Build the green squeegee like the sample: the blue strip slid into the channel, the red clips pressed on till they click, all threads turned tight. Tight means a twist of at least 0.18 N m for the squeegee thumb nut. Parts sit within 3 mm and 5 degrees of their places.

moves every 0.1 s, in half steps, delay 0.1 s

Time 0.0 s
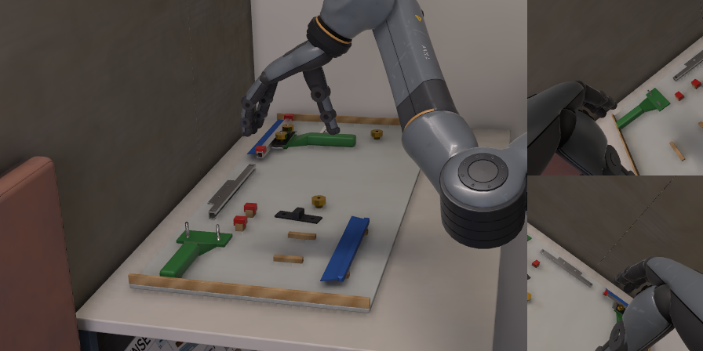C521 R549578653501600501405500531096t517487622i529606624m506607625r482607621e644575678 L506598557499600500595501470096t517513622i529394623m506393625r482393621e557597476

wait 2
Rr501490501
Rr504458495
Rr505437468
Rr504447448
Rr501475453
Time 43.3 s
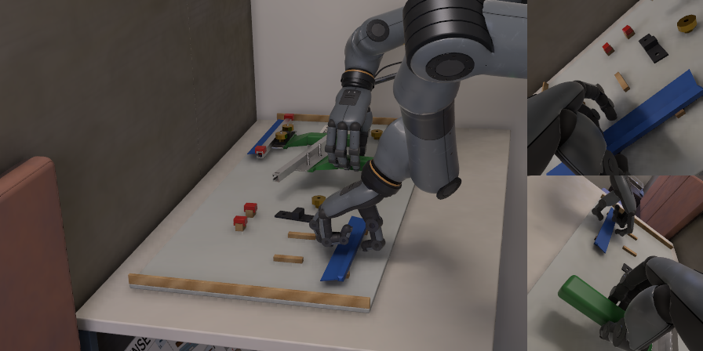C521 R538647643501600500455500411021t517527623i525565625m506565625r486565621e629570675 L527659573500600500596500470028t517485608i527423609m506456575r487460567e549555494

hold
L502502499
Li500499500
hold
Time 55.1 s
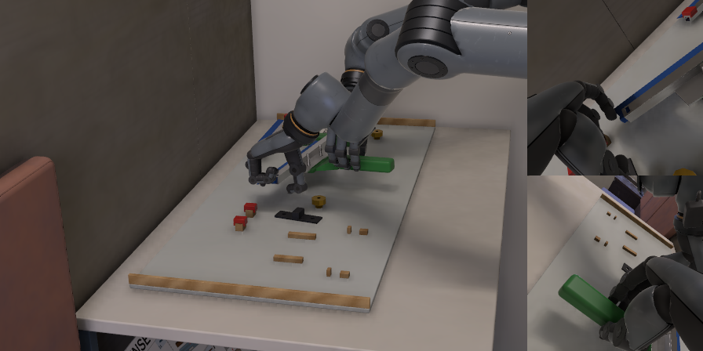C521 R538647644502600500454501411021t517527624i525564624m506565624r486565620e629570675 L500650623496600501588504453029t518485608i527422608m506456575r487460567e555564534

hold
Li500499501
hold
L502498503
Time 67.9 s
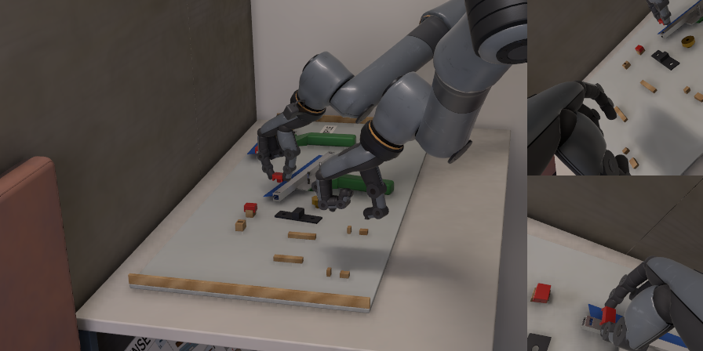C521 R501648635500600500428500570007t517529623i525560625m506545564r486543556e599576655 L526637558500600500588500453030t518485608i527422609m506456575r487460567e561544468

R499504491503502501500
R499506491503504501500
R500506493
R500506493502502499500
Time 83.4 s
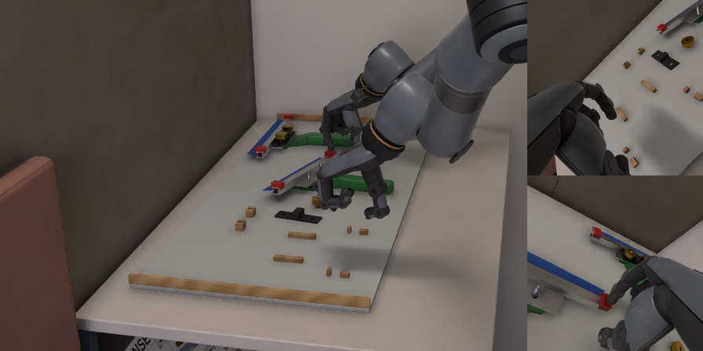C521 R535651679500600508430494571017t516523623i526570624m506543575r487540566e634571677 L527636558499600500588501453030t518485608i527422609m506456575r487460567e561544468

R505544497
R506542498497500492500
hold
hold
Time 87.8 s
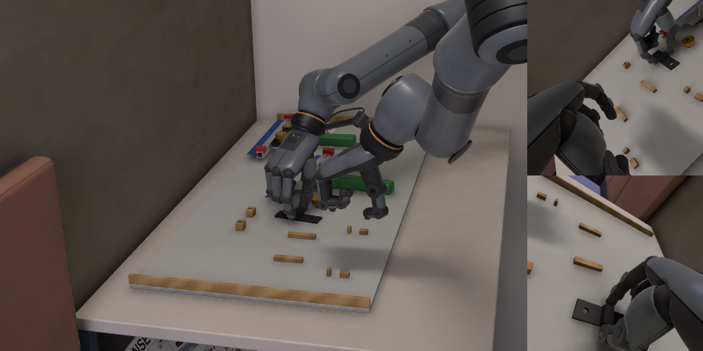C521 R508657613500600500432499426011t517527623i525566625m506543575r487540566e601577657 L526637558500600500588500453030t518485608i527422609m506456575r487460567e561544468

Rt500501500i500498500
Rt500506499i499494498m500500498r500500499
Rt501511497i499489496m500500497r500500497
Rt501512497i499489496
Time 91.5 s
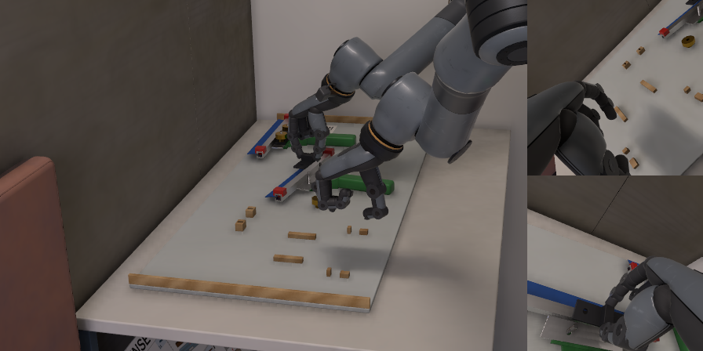C521 R517646658500600501429499570009t517528624i525564625m506545563r486543556e616568669 L526637558500600500588500453030t518485608i527422609m506456575r487460567e562544468

R507500493
R508500494
R508500494
R507502493500498500500
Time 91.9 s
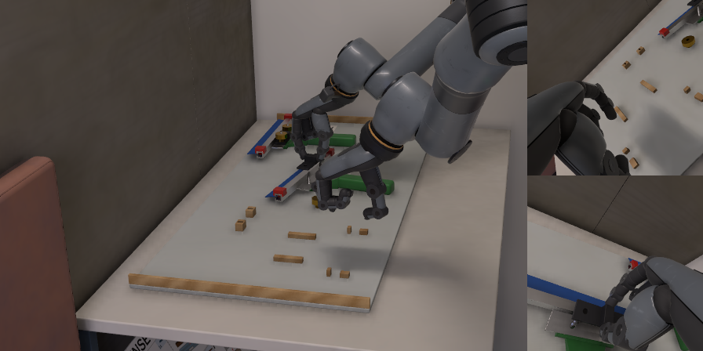C521 R518646656500600501429499570009t517528624i525564625m506545563r486543556e617567669 L526637558500600500588500453030t518485608i527422609m506456575r487460567e562544468

R506502491
R505502494
R503504498
R502508499
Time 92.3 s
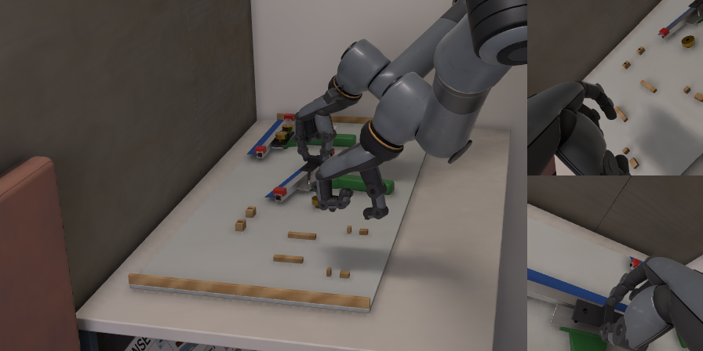C521 R520647655500600501428499569009t517528624i525564625m506545563r486543556e618568670 L526637558500600500588500453030t518485608i527422609m506456575r487460567e562544468

R500510500
R500510500
R499510498
R500510500
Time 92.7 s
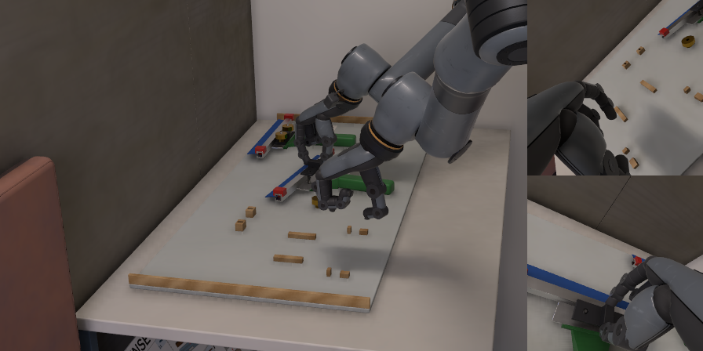C521 R519649655500600501428499569009t517528624i525564625m506545563r486543556e617569669 L526637558500600500588500453030t518485608i527422609m506456575r487460567e562544468

R500510500
R500512500
R500512500
R502510499
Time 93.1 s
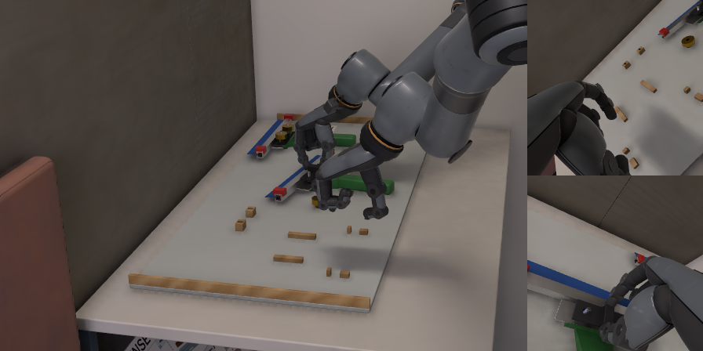C521 R519652655500600501428499569009t517528624i525564625m506545563r486543556e617570669 L526637558500600500588500453030t518485608i527422609m506456575r487460567e562544468

hold
R502504499
R500504500500500500500
hold
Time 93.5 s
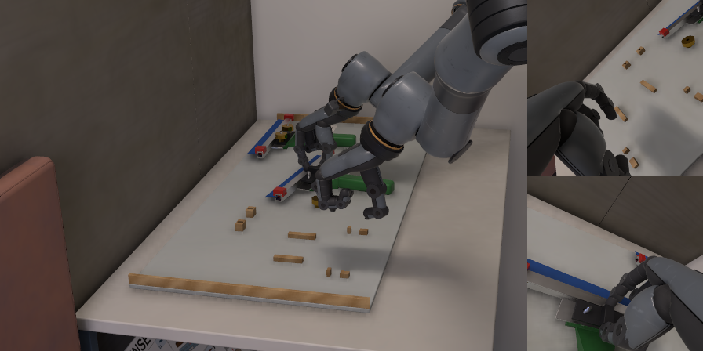C521 R519652655499600502428498569009t517528624i525564625m506545563r486543556e617571669 L526637558500600500588500453030t518485608i527422609m506456575r487460567e562544468

Rt502510497i499491497
Rt501503499i500497499
Rt500499500i500501500
Rt500499500i500502500
Rt500499500i500502500
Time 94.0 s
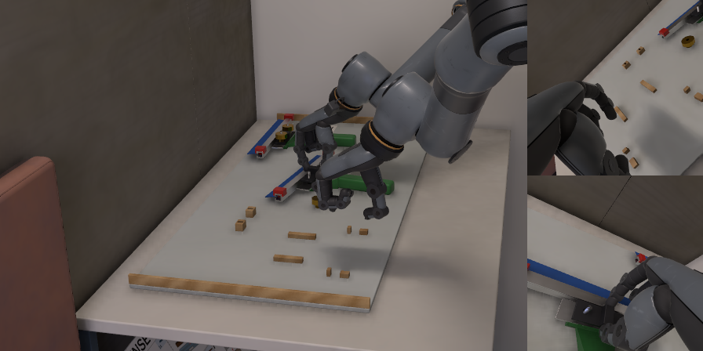C521 R519652655499600502428498569012t517526624i525564625m506545563r486543556e617571669 L526637558500600500588500453030t518485608i527422609m506456575r487460567e562544468

Rt500498500i500503500
Rt501495500i501507501m500500502r500499502
Rt500491500i501512501m500500506r500499505
Rt500494500i501513501m500498507r500499505
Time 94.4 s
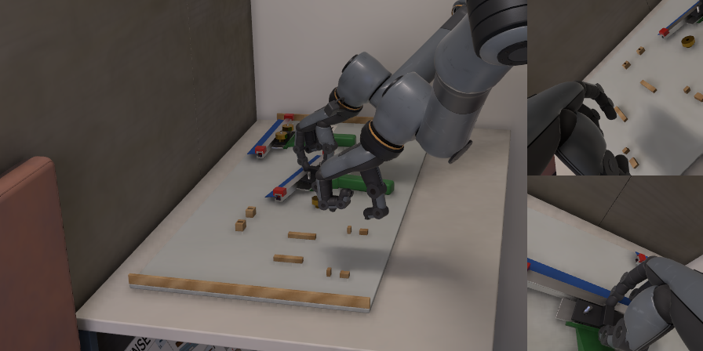C521 R519652655499600502428498569016t517523624i525566624m506545564r486543557e617571669 L526637558500600500588500453030t518485608i527422609m506456575r487460567e562544468

Ri501512501m500499508r500499505
Ri501508500m500500506r500499505
Ri500501500r500499504
R500496500i500496500r500499503
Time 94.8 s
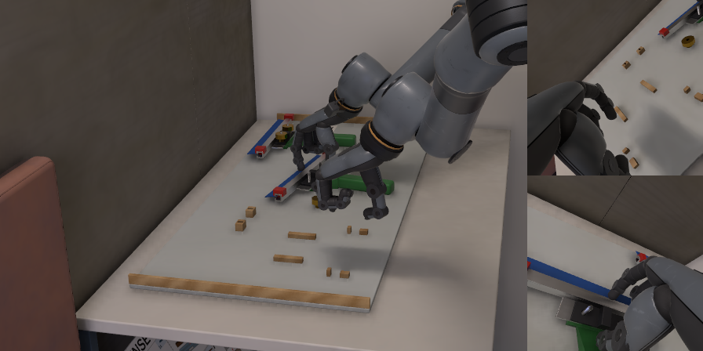C521 R519653655500600501428499569027t517518624i526579625m506543572r487541563e617571669 L526637558500600500588500453030t518485608i527422609m506456575r487460567e562544468

R501476497m500500501
R503456491500494500500t500501500i500496500m500500501
R509462460500478500500r500500501e511474505
R513480428500460500500e511480505
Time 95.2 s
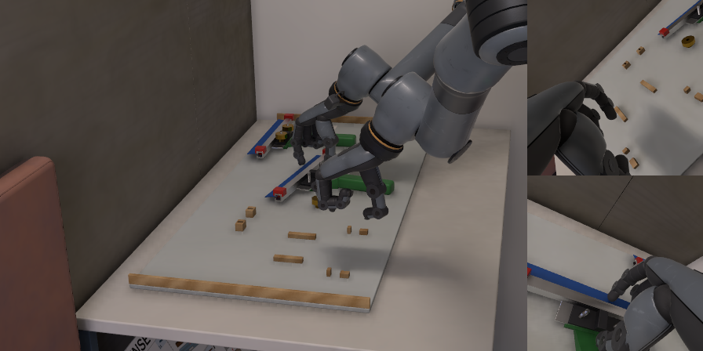C521 R520647653499600501425499567025t517518624i526575625m506544575r487540566e618567670 L526637558500600500588500453030t518485608i527422609m506456575r487460567e561544468

R515492409499450498500e507490503
R517500405497448499500e503496501
R513500420497456499500
R511500446499470498500
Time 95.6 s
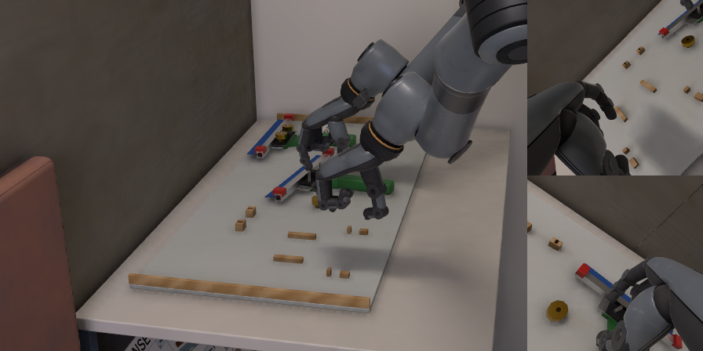C521 R523645633500600500406499535024t517519624i526574625m506544575r487540567e619565670 L526637558500600500588500453030t518485608i527422609m506456575r487460567e561544468

R505500472500484500500
R502500492
hold
hold
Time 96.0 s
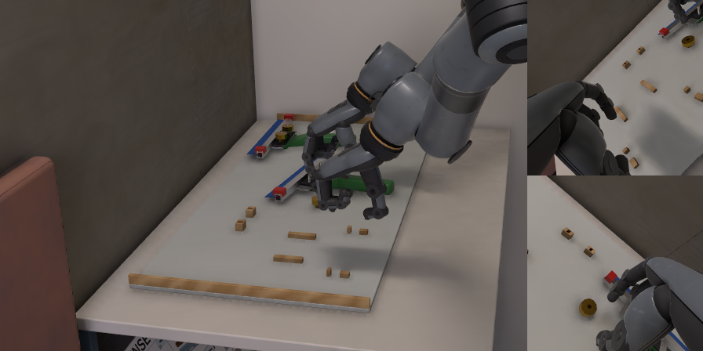C521 R524645628500600501403500525024t517519624i526574625m506544575r487540567e619565670 L526637558500600500588500453030t518485608i527422609m506456575r487460567e561544468

R484514491497504499500
R471528483497506499500
R473534485
R480532489500504500500
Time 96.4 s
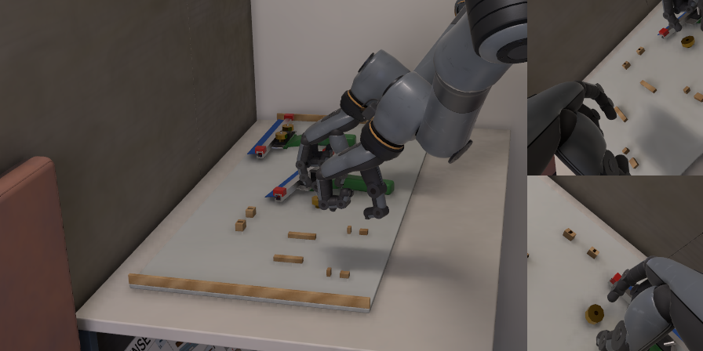C521 R520649626500600499404500528024t517519624i526574625m506544575r487540567e615568668 L526637558500600500588500453030t518485608i527422609m506456575r487460567e561544468

R491530494
R499526498
R503516501
R501506502
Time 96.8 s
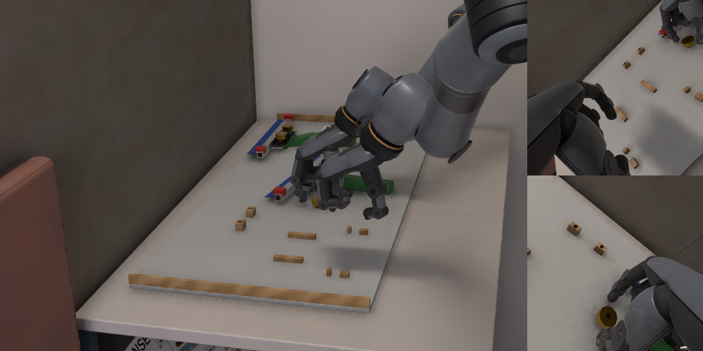C521 R519656625500600499404500529024t517519624i526574625m506544575r487540567e612573666 L526637558500600500588500453030t518485608i527422609m506456575r487460567e561544468

hold
Rt500502500i500497500
Rt500505500i500494500
hold
Rt500504500i500494500
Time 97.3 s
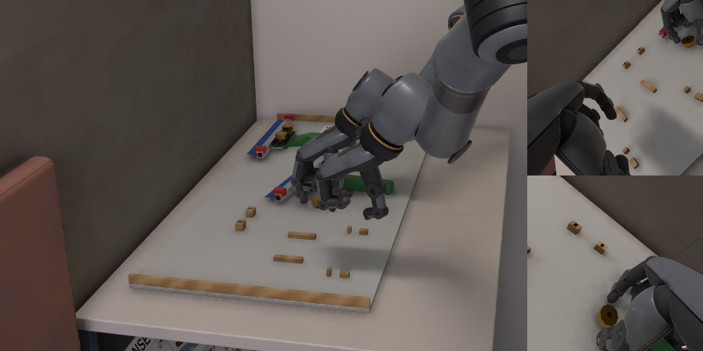C521 R519656625500600499404500529019t517521624i526570625m506544575r487540567e612573666 L526637558500600500588500453030t518485608i527422609m506456575r487460567e561544468

Rt500504500i500494500
Rt500504500i500494500
Rt500504500i500494500
Rt500505500
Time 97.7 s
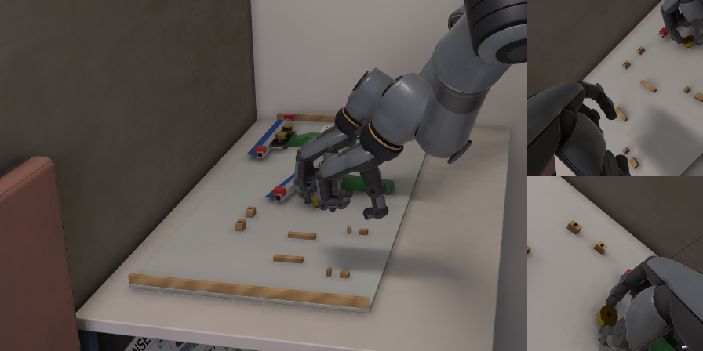C521 R519656625500600499404500529012t517525624i525564625m506544575r487540567e612573666 L526637558500600500588500453030t518485608i527422609m506456575r487460567e561544468

Rt500503499i500496499
Rt501507498i500493497m500500498r500500498
Rt501511497i499489496m500500497r500500497
hold
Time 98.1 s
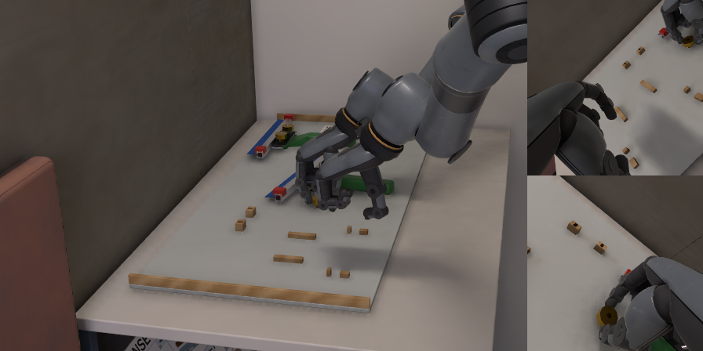C521 R519656625500600499404500529011t516526624i525562625m506544574r487540566e612573666 L526637558500600500588500453030t518485608i527422609m506456575r487460567e561544468

Rm500500497r500500497
Rt503511498m500500497r500500497
Rm500500497
Ri499489497m500500497r500500497
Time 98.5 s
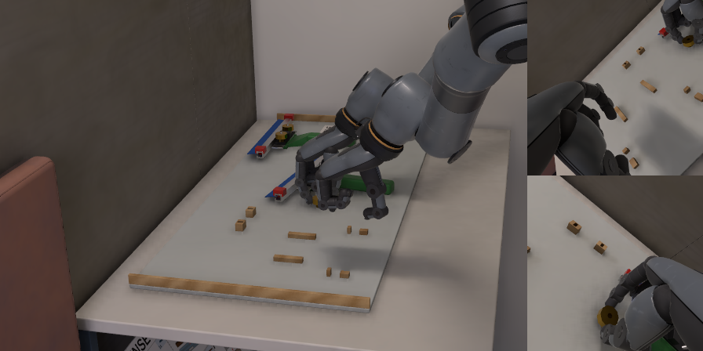C521 R519656625500600499404500529010t515527623i525562625m506544570r487540563e612573666 L526637558500600500588500453030t518485608i527422609m506456575r487460567e561544468

hold
R500496500m500500497r500500497
R500482500e498482501
R500464500m500500497r500501498
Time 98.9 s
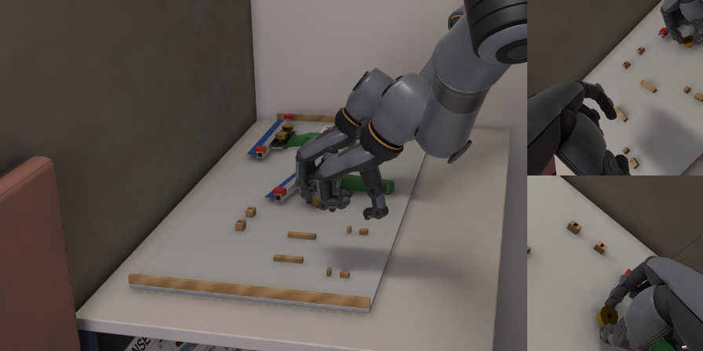C521 R519655625500600499404500529010t516527624i525562625m506544567r487540559e612572666 L526637558500600500588500453030t518485608i527422609m506456575r487460567e561544468

R499446506500502500500
R497440517500508500500
R490458553500524500500m500501499r500501499
R484484586500540500500
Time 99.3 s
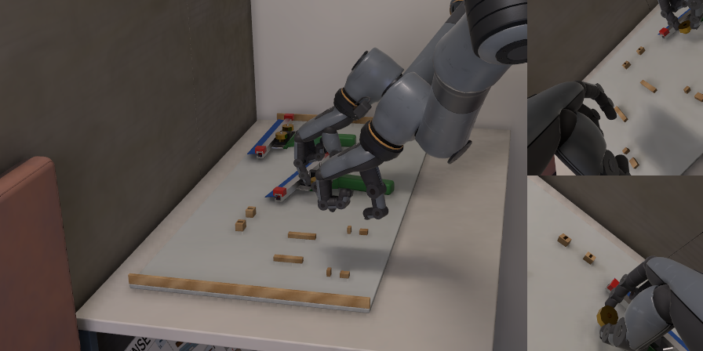C521 R518644628500600499406500534010t516527624i525562625m506544564r487541558e614566668 L526637558500600500588500453030t518485608i527422609m506456575r487460567e561544468

R482498605500548500500e499496498
R482502597500546500500
R486508571503532501500
R492516537503518501500
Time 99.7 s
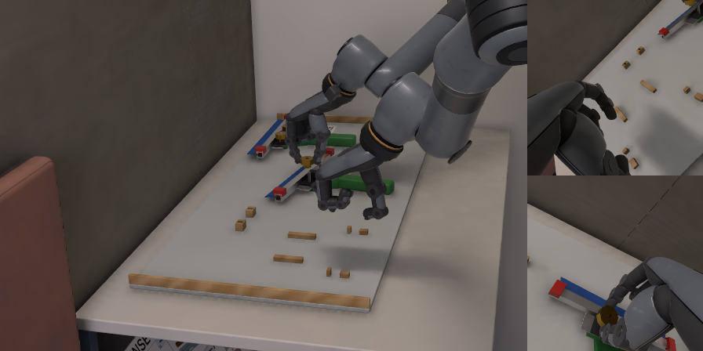C521 R514644649499600499423500563010t516527624i525562625m506545564r487542557e614567667 L526637559500600500588500453030t518485608i527422609m506456575r487460567e562544468

R499512516
R501504504500502500500
hold
hold
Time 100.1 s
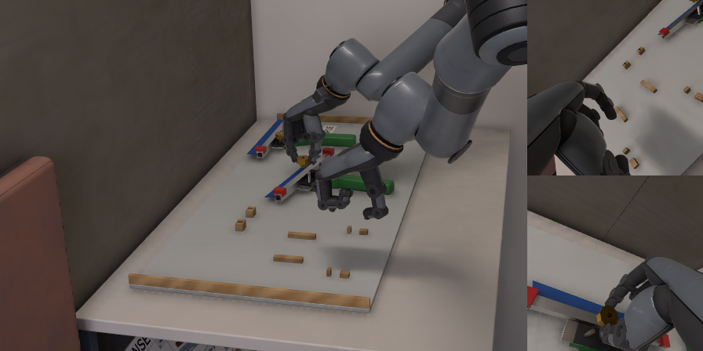C521 R514646653499600500426500567010t516527624i525562625m506545564r487542557e613568667 L526637558500600500588500453030t518485608i527422609m506456575r487460567e562544468

hold
hold
R501500497
R503500493
R506500491
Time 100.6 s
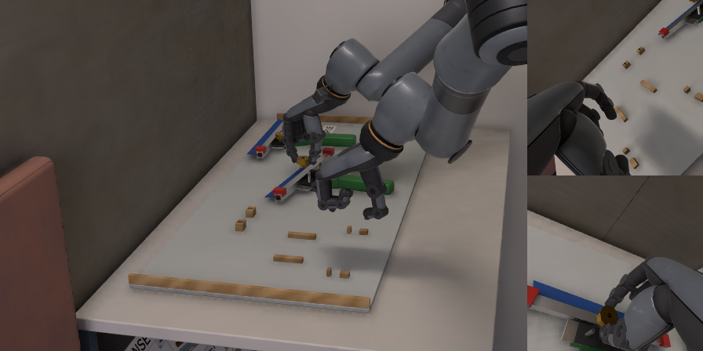C521 R514646652499600500426500567010t516527624i525562625m506545564r487542557e613568667 L526637558500600500588500453030t518485608i527422609m506456575r487460567e562544468

R507500493
R507500493498500501500
R506500491
R504500492
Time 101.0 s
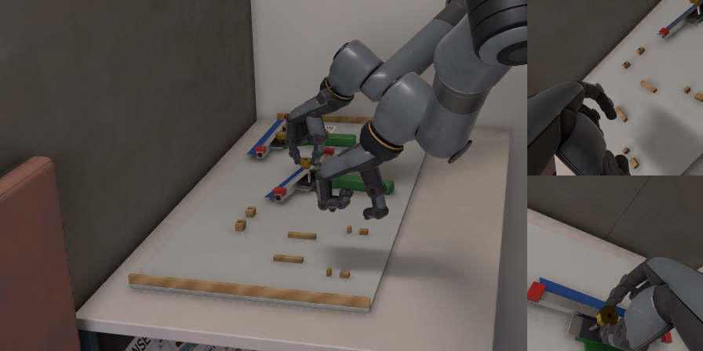C521 R515646650499600499426500567010t516527624i525562625m506545564r487542557e614568668 L526637558500600500588500453030t518485608i527422609m506456575r487460567e562544468

R505500494
R505502494
R503506498
R500510500
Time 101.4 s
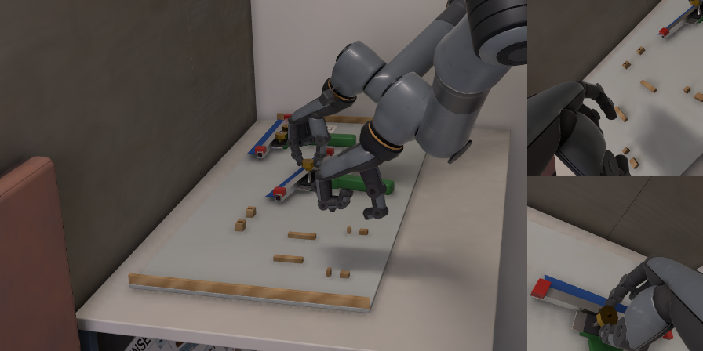C521 R516647649499600499426500567010t516527624i525562625m506545564r487542557e614568668 L526637558500600500588500453030t518485608i527422609m506456575r487460567e562544468

R500510500
R500510500
R500512500t504511497i499489496r500501499
R500512500
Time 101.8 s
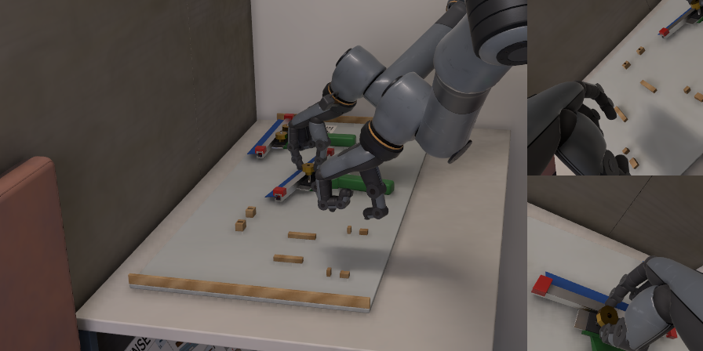C521 R516649649499600499426500567010t516527624i525562625m506545564r486542557e614570667 L526637558500600500588500453030t518485608i527422609m506456575r487460567e562544468

R500510500
R500510500
R502510499
R502508499
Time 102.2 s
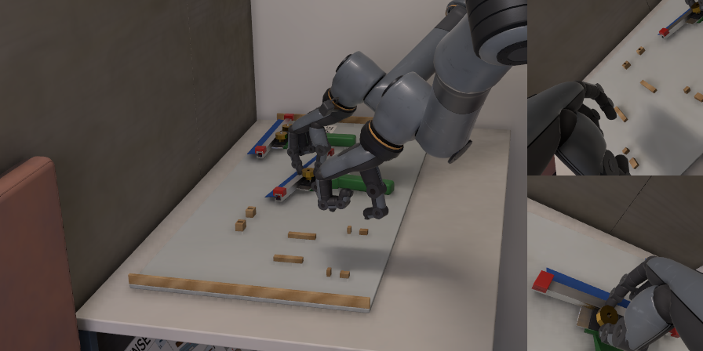C521 R516652649499600499426500567010t517527623i525562625m506545564r486543556e613571667 L526637558500600500588500453030t518485608i527422609m506456575r487460567e562544468

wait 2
Rt501505499i500495498
Rt500499500i500499500
Ri500501500
Rt500498500i500502500
Rt500498500i500502500
Rt500497500i500503500
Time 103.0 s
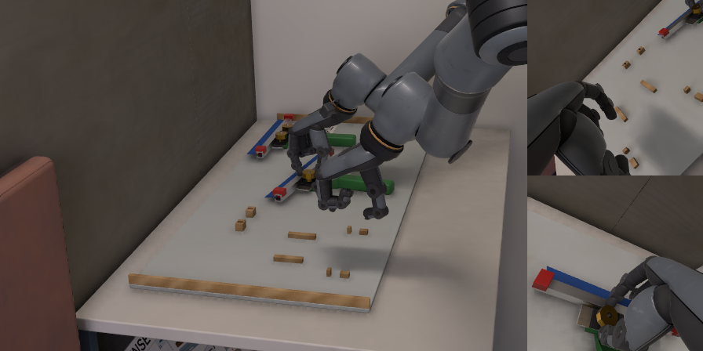C521 R516652649499600499426500567014t517524623i525564625m506545564r486543556e613571667 L526637558500600500588500453030t518485608i527422609m506456575r487460567e562544468

Rt500492500i501511500m500499504r500498504
Rt500494500i501513500m500500506r500497506
Rt500497500i501513500m500500506r500498507
Ri501509500m500500506r500499506
R499486503i500501500m500499505r500500505
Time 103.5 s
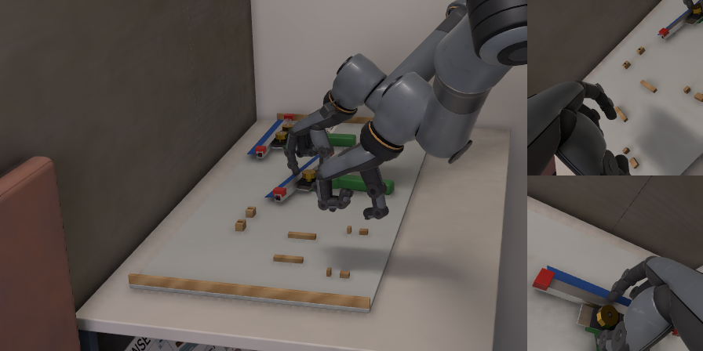C521 R516652649499600499426500567026t517518623i526577625m506545570r487540562e613571667 L526637558500600500588500453030t518485608i527422609m506456575r487460567e562544468

R505462507i500496500m500499504
R519456531501492502500e535466519
R541474567500482500500
R558492591500476500500
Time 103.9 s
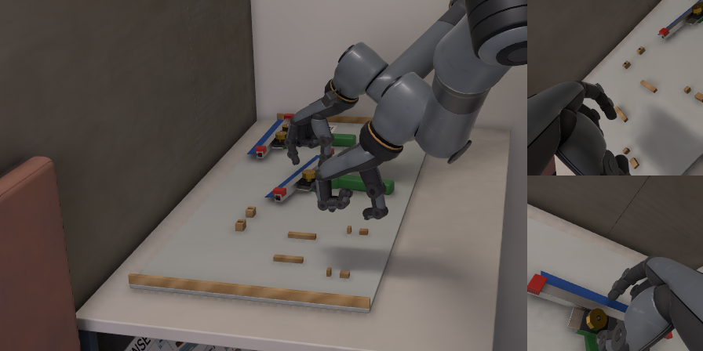C521 R519646654498600500423499564024t517519623i526575625m506543574r487540566e621566671 L526637558500600500588500453030t518485608i527422609m506456575r487460567e562544468

R563500602500474500500i500499500
R563500605500472500500e585478524
R564500604500472500500e576474515
R562500601500474500500e566474508
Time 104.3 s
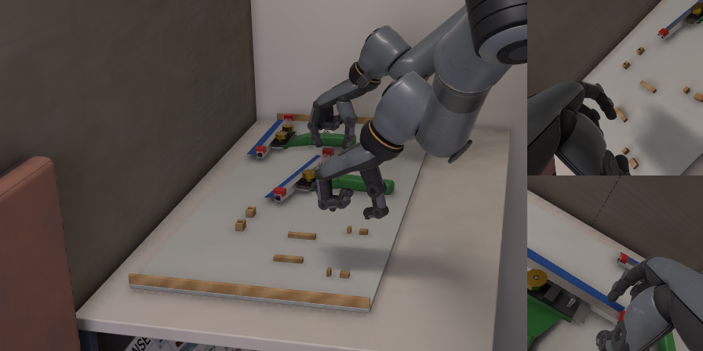C521 R533645677499600499411499547024t517519623i526574625m506543574r487540566e640561677 L526637559500600500588500453030t518485608i527422609m506456575r487460567e561544468

R562500601500474500500
R562498601500474500500
R557500594500476500500
R553500587502476499500
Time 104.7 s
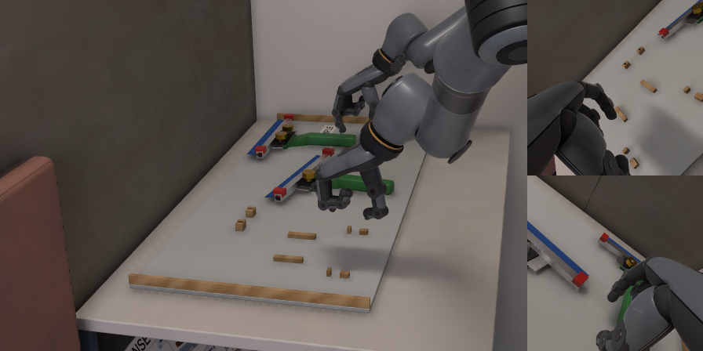C521 R545646696499600499405500531024t517519623i526574625m506543574r487540566e649558678 L526637558500600500588500453030t518485608i527422609m506456575r487460567e561544468

R551500584502478499500
R551500581502478499500e511518505
R546502570502478499500e511526505
R539502556500482500500
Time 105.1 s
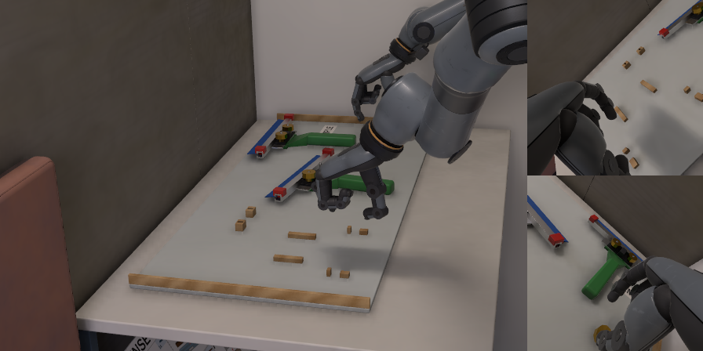C521 R556645715499600500401500514024t517519623i526574625m506543574r487540566e652558678 L526637558500600500588500453030t518485608i527422609m506456575r487460567e561544468

R521500534500490500500
R505498511
hold
hold
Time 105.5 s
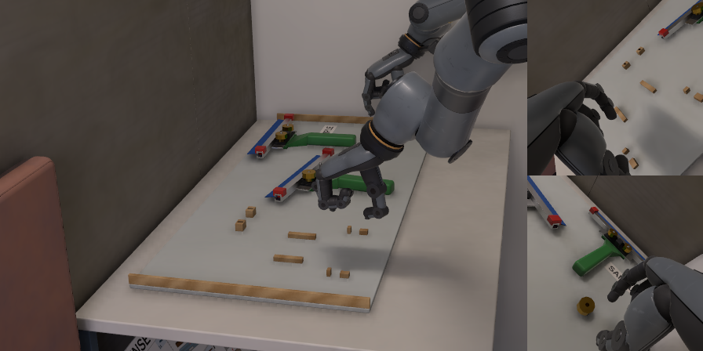C521 R562646723500600499400500506024t517519623i526574625m506543574r487540566e653561678 L526637558500600500588500453030t518485608i527422609m506456575r487460567e561544468

R490514485502496499500
R479526473502494499500
R478532471500494500500
R484532480500496500500
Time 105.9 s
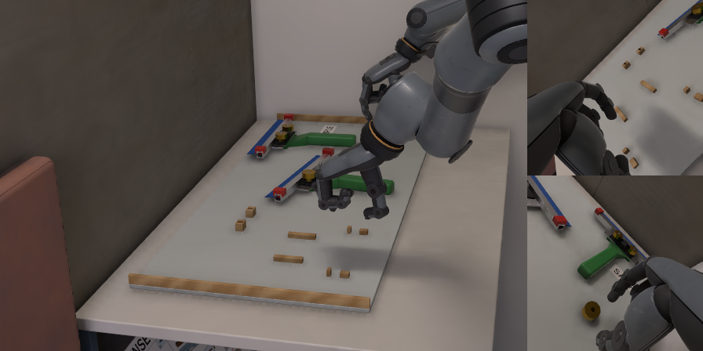C521 R559649720500600500400500503024t517519623i526574625m506543574r487540566e650563679 L526637558500600500588500453030t518485608i527422609m506456575r487460567e561544468

R490532490
R498530497
R502516499
R500504500
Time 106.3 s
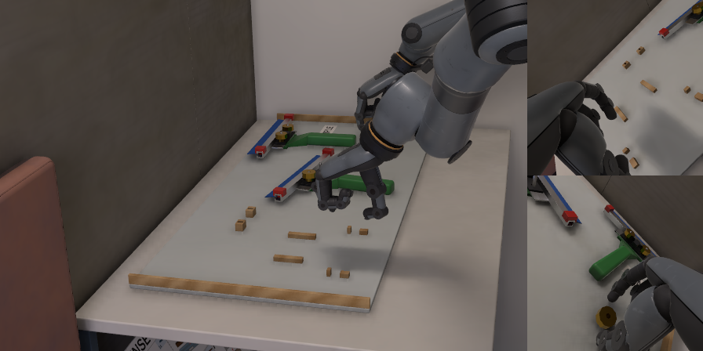C521 R557656718500600500400500502024t517519623i526574625m506543574r487540566e648566679 L526637558500600500588500453030t518485608i527422609m506456575r487460567e561544468

hold
Rt500502500i500498500
Rt500504500i500496500
Rt500504500i500496500
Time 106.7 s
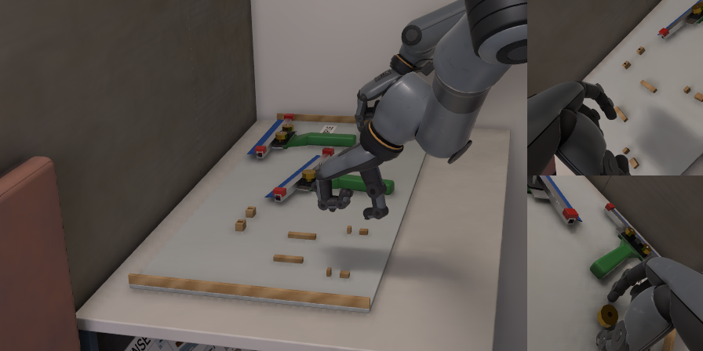C521 R557656718500600500400500502022t517519623i526573625m506543574r487540566e648566679 L526637558500600500588500453030t518485608i527422609m506456575r487460567e561544468

Rt500504500i500496500
Rt500504500i500496500
Rt500504500i500496500
Rt500504500i500496500
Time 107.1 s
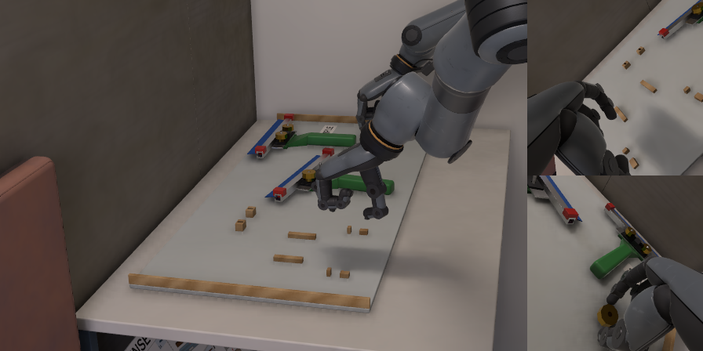C521 R557656718500600500400500502015t517524624i525568625m506543574r487540566e648566679 L526637558500600500588500453030t518485608i527422609m506456575r487460567e561544468

Rt500504500i500496500
Rt500504500i500496500
Rt500501500i500499500
Rt500504499i500495499m500500499r500500499
Rt500508498i499492497m500500497r500500497
